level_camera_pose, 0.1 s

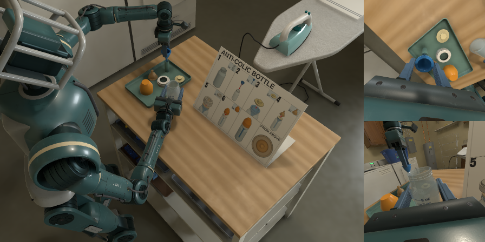R -39 1090 1002, 24 0 97, 97 0 -24, 60. L -76 1050 1208, -1 100 0, -15 0 -99, 46. Base. Camera 1185, 0 80 61, 100 0 0
R490773501524500597597500476060 L481762552499600500485500401046 B500500500

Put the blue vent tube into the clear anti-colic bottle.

R490773501524500597597500476050 L481762552499600500485500401039
